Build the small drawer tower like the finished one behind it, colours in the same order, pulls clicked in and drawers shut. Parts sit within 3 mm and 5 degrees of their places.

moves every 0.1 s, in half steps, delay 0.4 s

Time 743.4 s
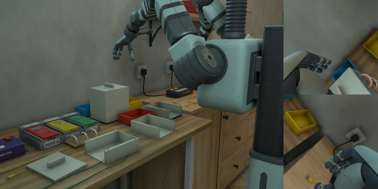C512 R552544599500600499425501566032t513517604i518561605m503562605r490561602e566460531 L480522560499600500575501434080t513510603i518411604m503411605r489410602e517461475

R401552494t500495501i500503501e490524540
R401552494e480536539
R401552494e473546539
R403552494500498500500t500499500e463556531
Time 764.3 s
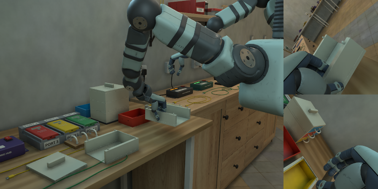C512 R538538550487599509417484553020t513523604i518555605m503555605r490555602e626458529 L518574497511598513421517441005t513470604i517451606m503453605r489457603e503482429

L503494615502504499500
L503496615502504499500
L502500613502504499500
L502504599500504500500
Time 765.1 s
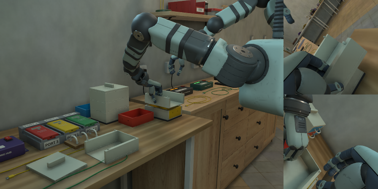C512 R539538550487599509417484553020t513523604i518555605m503555605r490555602e626458529 L517569542513598511417517447005t513471604i517452606m504454605r489457603e504490463

hold
hold
hold
hold
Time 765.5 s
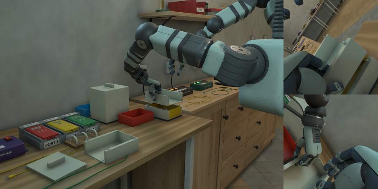C512 R538539550487599509417484553020t513523604i518555605m503555605r490555602e626458528 L517570553514598511417518447005t513471604i517452606m504454605r489457603e507497474

hold
L501496498
hold
hold
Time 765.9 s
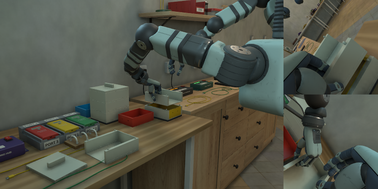C512 R538538550487599509417484553020t513523604i518555605m503555605r490555602e626458528 L517570553514598511417518447005t513471604i517452606m504454605r489457603e507497474

L502498499
hold
hold
L504500499
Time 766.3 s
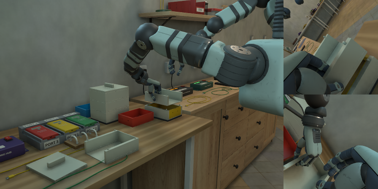C512 R538538550487599509417484553020t513523604i518555605m503555605r490555602e626458528 L517570553514598511417518447005t513471604i517452606m504454605r489457603e507497474

L503504497
L503508497500498500500
L503510497500496500500
L504510499500496500500
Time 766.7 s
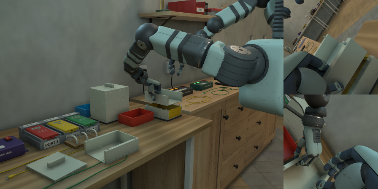C512 R538539550487599509417484553020t513523604i518555605m503555605r490555602e626458529 L516570553514598511417518447005t513471604i517452606m504454605r489457603e507497474

L504510499
L504510499500498500500
L504510499501498502500
L504508499499498502500
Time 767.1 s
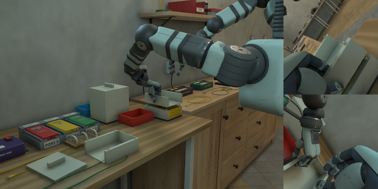C512 R538538550487599509417484553020t513523604i518555605m503555605r490555602e626458529 L517572552514598511418518446005t513471604i517452606m504454605r489457603e507498474

L504506499495500505500
L502506499492500508500
L504504499492500508500
L504502499493500506500
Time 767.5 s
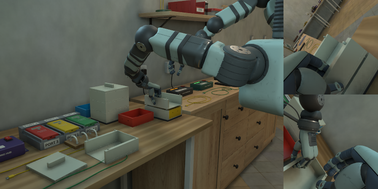C512 R538538550487599509417484553020t513523604i518555605m503555605r490555602e626458528 L517574553513599511419517445005t513471604i517452606m504454605r489457603e507499474

hold
hold
Lt499493498i500506498r500501499
Lt500498500i500502500m500501500r500501500
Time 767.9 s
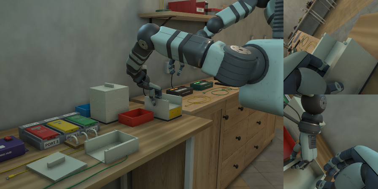C512 R539538550487599509417484553020t513523604i518555605m503555605r490555602e626458528 L517576552508599506418510444005t513471604i517452606m504454605r489457603e508497477

Lt500501500i500499500m500499500r500499500
hold
Lt500501500i500499500m500499500r500499500
Li500499500m500498500r500498500
Lt500503500i500497500m500496500r500496500
Lt500506499i500493499m500492500r500493499
Lt500505499i500494499r501493499
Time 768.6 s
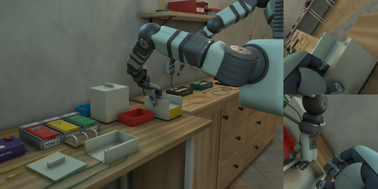C512 R539539550487599509417484553020t513523604i518555605m503555605r490555602e626458529 L517576552508600505418509444008t513473605i517450606m504453605r489456602e509497477

Lt500502500i500497500r500492500
Lr500493501
hold
Lr500498500
hold
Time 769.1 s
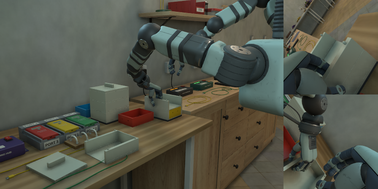C512 R538538550487599509417484553020t513523604i518555605m503555605r490555602e626458528 L517576552508600505418509444019t513477604i517445605m504446605r490450602e509497477

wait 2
L502492499
L502474499
L502454499
L504438499
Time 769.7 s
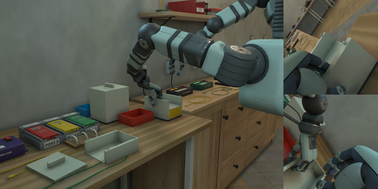C512 R538538550487599509417484553020t513523604i518555605m503555605r490555602e626458529 L517576552508600505418509444021t513478605i517444606m504444605r490443602e509497477

L499432496t499501500i500499500m500498500r500499500
L484440486499498502500t499503500i500497500m500497500r500498500
L464460475r500498500
L441492458497496503500t500502500
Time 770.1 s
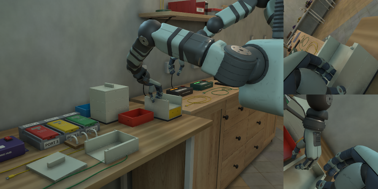C512 R538539550487599509417484553020t513523604i518555605m503555605r490555602e626458529 L517570552508600505418509444021t513478605i517444606m504444605r490443602e509494476

L423518447495496505500
L416532442495496505500
L416534442495496505500
L416532442495494505500
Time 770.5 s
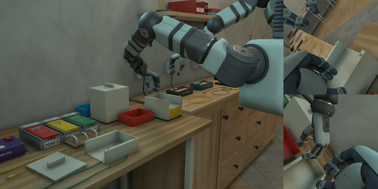C512 R539538550487599509417484553020t513523604i518555605m503555605r490555602e626458529 L511559549506600505418508443026t512480605i517441606m504442605r490441602e509488472

L423534447495496505500
L445542459497498505500
L465550472499498502500
L486544487
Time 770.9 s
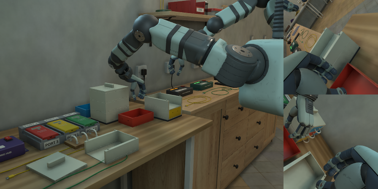C512 R538539550487599509417484553020t513523604i518555605m503555605r490555602e626458529 L493566537503600502420503440026t512480605i517441606m504441605r490441602e505491467

L499532496
L504514501
hold
L504498499
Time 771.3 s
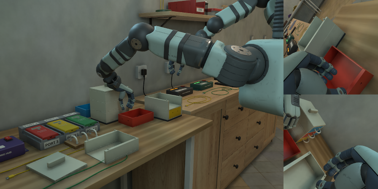C512 R538538550487599509417484553020t513523604i518555605m503555605r490555602e626458529 L482575529501600500421500438026t512480605i517441606m504441605r490441602e502497465

hold
hold
Lt500499500i500501500
L501504498t500498500i500502500r500502500
L499512498501500502500t501493499i500504499m500502500
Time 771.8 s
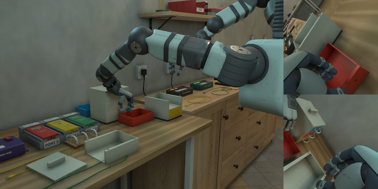C512 R539538550487599509417484553020t513523604i518555605m503555605r490555602e626458529 L482578529500600500421500438026t512480605i517441606m504441605r490441602e501500465

L499524498t500498500i500502500r500501500
L499534498t500498500i500502500m500501500r500501500
L501538498t500502500i501500500m500501500
L502536499
L504526499i500499500
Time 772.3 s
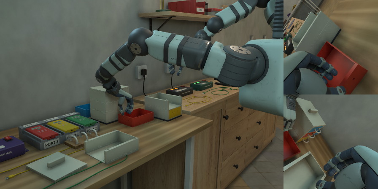C512 R538538550487599509417484553020t513523604i518555605m503555605r490555602e626458529 L482580529500600500421500438020t513476604i517444605m504442605r490443602e501501465

L504516499
L504506499501500502500
hold
hold
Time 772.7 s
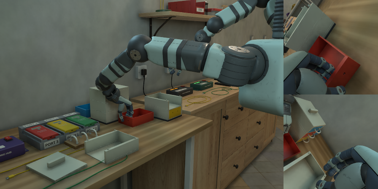C512 R538539550487599509417484553020t513523604i518555605m503555605r490555602e626458529 L481588529500600500421500438021t513478604i518444605m504444605r490443602e501506467

Lt500499500i500501500m500502500r500502500
Lt500496500i500505500m500505500r500505500
Lr500505500
Lt500496500i500505500m500505500r500505500
Lt500496500i500505500m500505500r500505500
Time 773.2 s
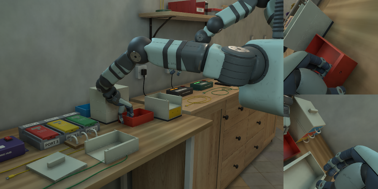C512 R538538550487599509417484553020t513523604i518555605m503555605r490555602e626458529 L481590529499600500421500438021t513478604i518444605m504444605r490443602e501508467

Lt500496500i500505500m500505500r500505500
Lt500496500i500505500m500505500r500505500
Lt500496500i500506500m500505500r500505500
Lt500499500i500502500m499500500r500506500
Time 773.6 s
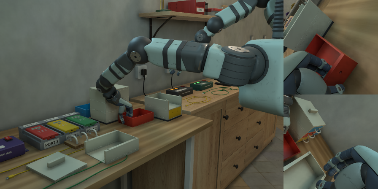C512 R538538550487599509417484553020t513523604i518555605m503555605r490555602e626458529 L481590529499600500421500438011t513474604i518449605m504450605r490449602e501508467

Lt500495498i500503498m500500499
Lt501490496i499505497m500501498
Lt501488495i499506497m500502498r500502499
Lt501489496m500502499
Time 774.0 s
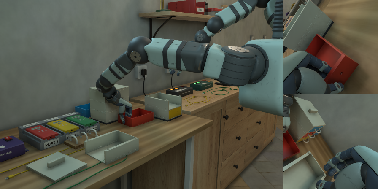C512 R538538550487599509417484553020t513523604i518555605m503555605r490555602e626458529 L481590529499600500421500438004t513471605i518454606m504455606r490456602e501508467

L504496499501500498500r501503499
L501494498505502495500t500490497
L501492498512506490500
L501488496517508485500
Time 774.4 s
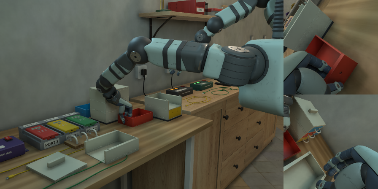C512 R538539550487599509417484553020t513523604i518555605m503555605r490555602e626458529 L481590529499600500421500438003t513470604i517454605m503455604r489458603e501508467

L501482496520510482500
L499476496519510484500
L501464498512506490500
L504458499i500508497m500502499
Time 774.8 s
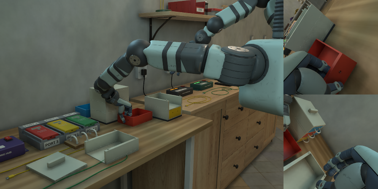C512 R539538550487599509417484553020t513523604i518555605m503555605r490555602e626458529 L481589529505600506420507441003t514470604i517453605m503455604r490459603e500510466

L506468498501500498500
hold
R502498499
L502498499
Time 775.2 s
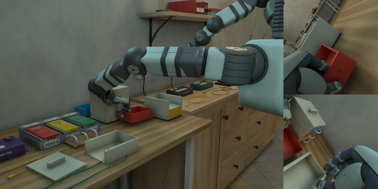C512 R538539550487599509417484553020t513523604i518555605m503555605r490555602e626458529 L481584529514598516418520447002t514469604i517453606m503455605r490459603e498516462

R506498500 L504494499
R524490512 L504482499
R545480527 L504462499
R563484541 L506430500
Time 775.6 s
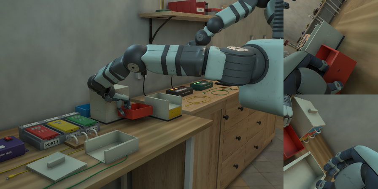C512 R538538550487599509417484553020t513523604i518555605m503555605r490555602e626458529 L481581529515598516418521446002t514469604i517453606m503455605r490458603e497514461

R575492548e566500536 L506404500t498491497
R580496550 L506390498
R578500549 L508390498500498500500
R563508539 L517400502502490499500
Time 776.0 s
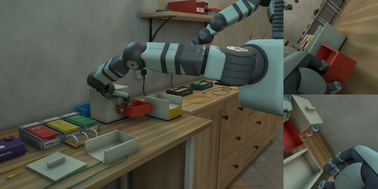C512 R544536554487599509417484553020t513523604i518555605m503555605r490555602e631457530 L481577529515598516418521446002t514469604i517453606m503455605r490458603e497512460

R542514526 L529420507501480498500
R522512513 L547446512501466496500e514436453
L563468518499454496500e514440444
L576486520499446496500e514452444
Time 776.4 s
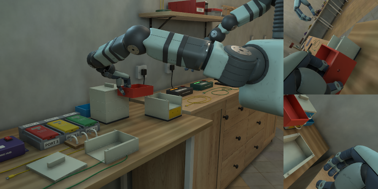C512 R560536565487599509417484553020t513523604i518555605m503555605r490555602e646456536 L482555529515598516419521445002t513469604i517453606m503455605r490458603e498499457

R504498499 L583498523500442494500e514464453
L586510524502438493500
L586514526503438495500r500504498
L586520526503438495500
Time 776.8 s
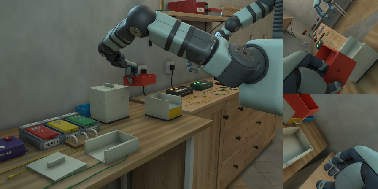C512 R563538567487599509417484553020t513523604i518555605m503555605r490555602e650457539 L492545533512597520437523426002t513469604i517453606m503455605r490458603e501486447

L586522526503436495500
L584524525505436496500
L584524525505438496500
L579522524505442496500e564462611
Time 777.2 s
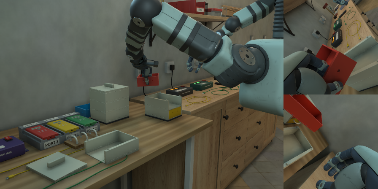C512 R563538567487599509417484553020t513523604i518555605m503555605r490555602e650457539 L509547538507597525476526407002t513469604i517453606m503455605r489459603e504479439

L573520523506446498500e584466624
L566520521506450498500e607474630
L564526520506452498500e626488631
L547520514506464498500e606502599
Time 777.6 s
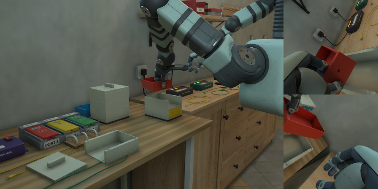C512 R563538567487599509417484553020t513523604i518555605m503555605r490555602e650457539 L525553543498596529519528406002t513469604i517453606m503455605r489459603e511472450

L524510506504482499500
hold
L496500495500498500500
Lt497492497i500509497r501502499
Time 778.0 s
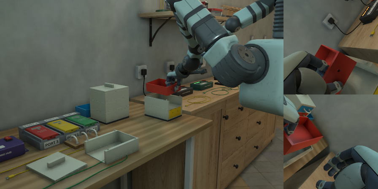C512 R564538567487599509417484553020t513523604i518555605m503555605r490555602e650457539 L539558548489595530550531419002t513469604i517453606m503455605r489459603e532466476

hold
hold
Li499508497r501504498
hold
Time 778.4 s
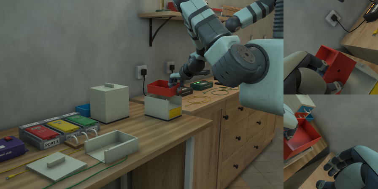C512 R563538567487599509417484553020t513523604i518555605m503555605r490555602e650457539 L540559548488595530554532422003t513469604i517453606m503455605r489459602e539467482

L499498496
hold
hold
hold
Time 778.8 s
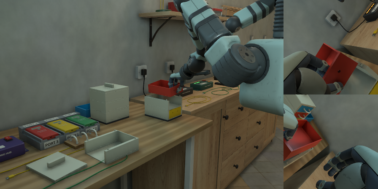C512 R564538567487599509417484553020t513523604i518555605m503555605r490555602e650457539 L540559549488595530554532422003t513470604i518454606m503455605r490458603e539467482

L501500498
L500502500501498498500
L501508502
L501512504501496498500
L502514501501496498500
L502514501
